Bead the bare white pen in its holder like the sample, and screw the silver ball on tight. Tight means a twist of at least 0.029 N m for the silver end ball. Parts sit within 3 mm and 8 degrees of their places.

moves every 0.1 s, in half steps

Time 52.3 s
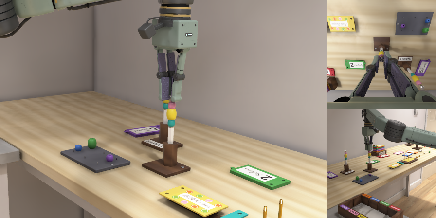C514 R507547478500600500435500576012e423507454

R500500500500526500500
hold
hold
hold
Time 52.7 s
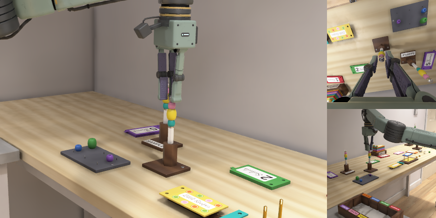C514 R507547478500600500451500587021e423508454

R500500500500454500500
R500500500500410500500
R500500500500390500500
R500500500500390500500
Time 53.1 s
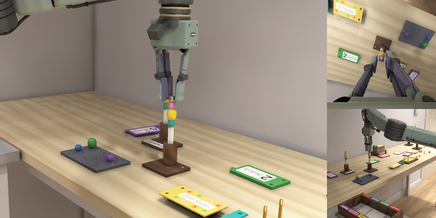C514 R507547478500600500409500542021e423506453

R500500500500388500500
R500500500500388500500
R500500500500388500500e498474493
R500500503500390500500
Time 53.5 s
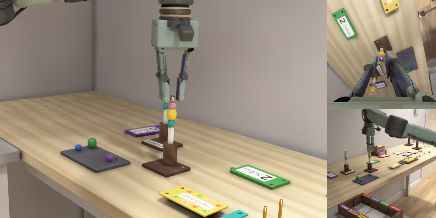C514 R507547478500600500404500472021e422501452

R500500500500390500500
R500500500500390500500
R500500500500392500500
R499500502500388500500
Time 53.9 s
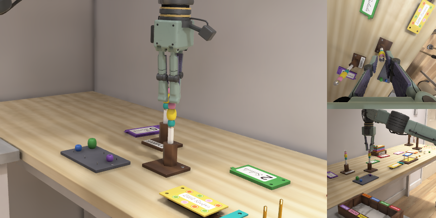C514 R507547478500600500464500407021e422497451

R500500500500390500500
R500500500500390500500e497496498
R500498500501390498500
R497500500500390500500e498492496
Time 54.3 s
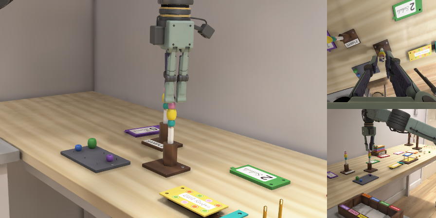C514 R507547478500600500534500406021e422494450

R498500499500388500500e499506502
R500500500500390500500
R500500500500388500500e498498499
R498498499500388500500e498508503
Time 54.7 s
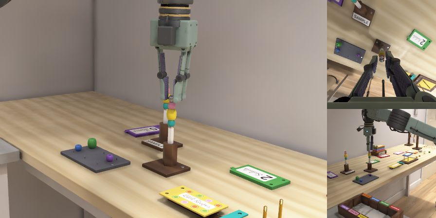C514 R507547478500600500592500460021e422494450

R498500499500388500500
R500502500500388500500e500494497
R501500498500390500500e499506502
R501500498500390500500
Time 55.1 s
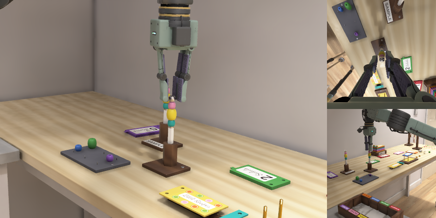C514 R507547478500600500592500540021e421495450

R500500500500388500500e500502500
R501498498500388500500e499504502
R500500500498388499500
R502500501500396500500
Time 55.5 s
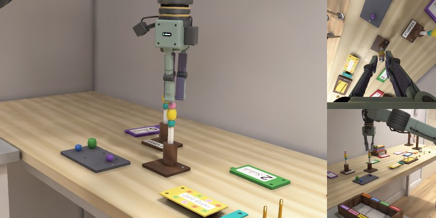C514 R507547478500600500524500597021e421494450

R500500500500434500500
R501500498500476500500
hold
hold
R500500500500500500487
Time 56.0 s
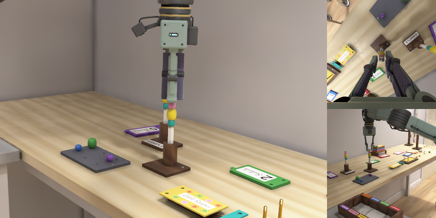C514 R507547478500600500504500600021e422492449

hold
hold
hold
hold
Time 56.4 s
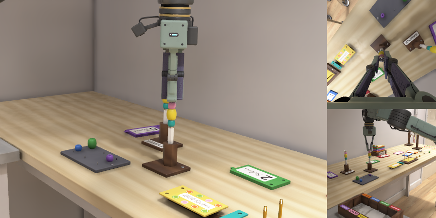C514 R507547478500600500504500600012e422492449

hold
R500500500500508500500
R500500500500546500500
R499500502500586500500
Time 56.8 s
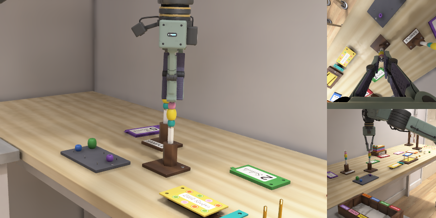C514 R507547478500600500511500599012e422493449

R499500502500606500500
R500500500500612500500
R500500500501610498500
R500500500501610498500
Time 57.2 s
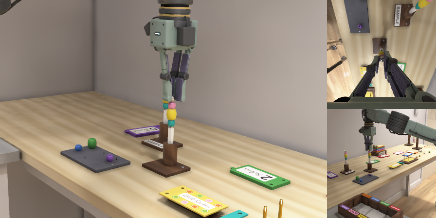C514 R507547478500600500583500556012e421497451

R500500500500612500500e501528508
R500500500500614500500
R500500500500612500500
R500500500500610500500
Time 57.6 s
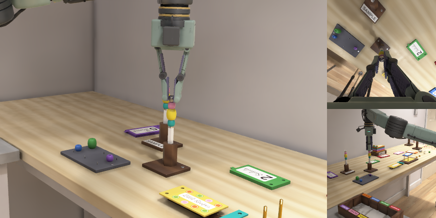C514 R507547478500600500598500478012e422502452

R502500501500612500500
R502500501500612500500
R500500500500612500500
R500500500501610498500e496496499
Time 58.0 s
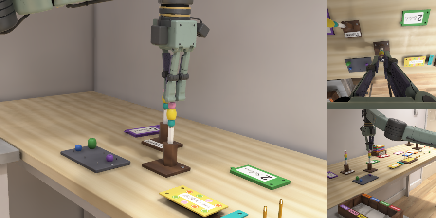C514 R507547478500600500550500413012e423506453

R500502500500610500500
R500500500500612500500
R500500500500610500500
R502500501500614500500e503496500
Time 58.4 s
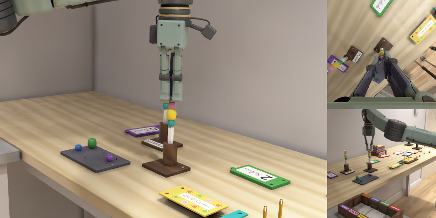C514 R507547478500600500471500404012e422506454

R501500498500610500500e502484497
R501500498500612500500
R500500500500612500500
R500500500500612500500e503506502
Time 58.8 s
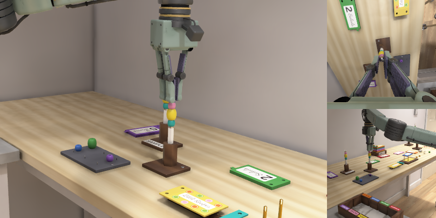C514 R507547478500600500410500456012e422506453

R500500500500610500500e500488497
R500500500500610500500
R500500500500608500500
R500500500500612500500
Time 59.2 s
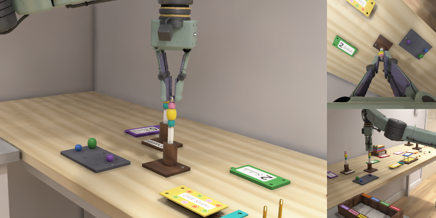C514 R507547478500600500406500535012e422506453

R498500499500610500500
R498500499500604500510
R500500500500564500509
R500500500500524500500
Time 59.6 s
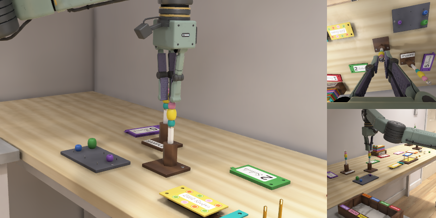C514 R507547478500600499450500586018e423508454

hold
R500500500
hold
hold
R500500500500456500500
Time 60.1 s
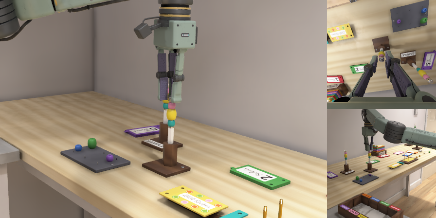C514 R507547478500600499449500586021e423508454

R500500500500410500500
R500500500500388500500
R500500500500388500500
R500500500500388500500
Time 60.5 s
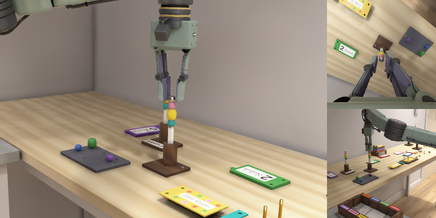C514 R507547478500600500403500523021e422506453

R502500501500388500500
R500500500500390500500
R500500500500388500500
R499500502500390500500
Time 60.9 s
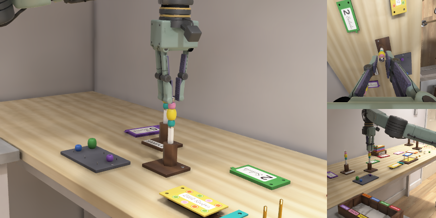C514 R507547478500600500417500445021e422502452

R499500502500388500500
R500500500500388500500
R500500500500388500500
R500500500498390499500
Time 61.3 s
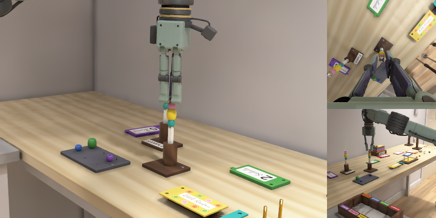C514 R507547478500600500484500401021e422498451

R500498500498390499500
R498500499500390500500e501486496
R500500500500390500500e498496499
R500500500500390500500
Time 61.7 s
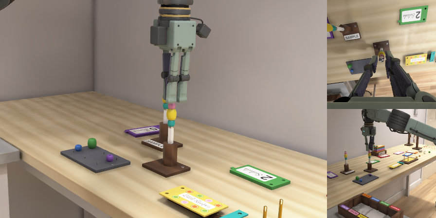C514 R507547478500600500561500420021e422495450

R500500500500390500500e498498499
R498500499500388500500e499506502
R498500499500388500500
R500500500500390500500e499504502
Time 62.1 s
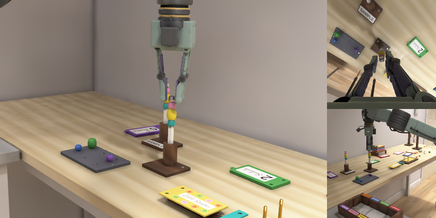C514 R507547478500600500600500491021e421494449

R500498500500392500500
R500502500500392500500e501494498
R500500500500388500500e502504501
R500500500500390500500
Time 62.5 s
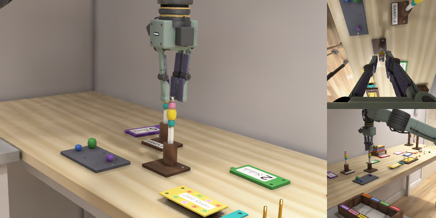C514 R507547478500600500575500566021e421494450

R500500500500388500500e501490496
R501498498500388500500
R501500498498398499500
R500500500498436499500
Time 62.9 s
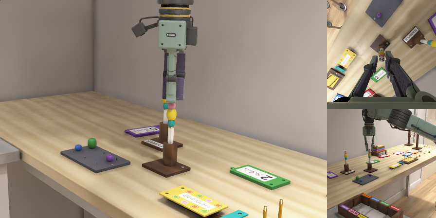C514 R507547478500600500509500600021e422491448

hold
R500500500500496500500
hold
R500500500500500500487
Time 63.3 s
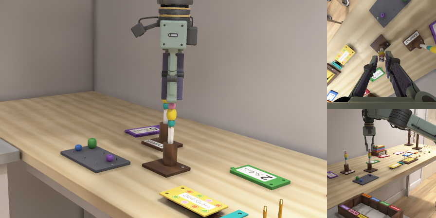C514 R507547478500600500504500600021e422490448

hold
hold
hold
hold
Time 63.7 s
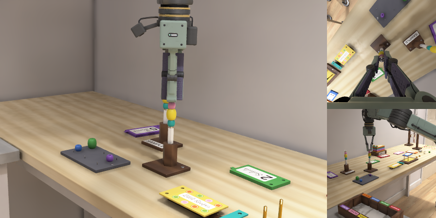C514 R507547478500600500505500600012e422490448

hold
R500500500500526500500
R500500500500568500500
R500500500500600500500
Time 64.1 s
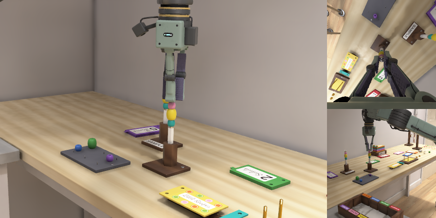C514 R507547478500600500537500593012e422492449

R500500500500610500500
R500500500500608500500
R500500500500610500500
R500500500501610498500
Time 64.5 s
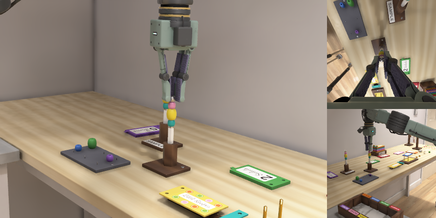C514 R507547478500600499593500538012e422497451

R500500500501612498500
R500500500500612500500
R502500501500612500500
R500500500500612500500
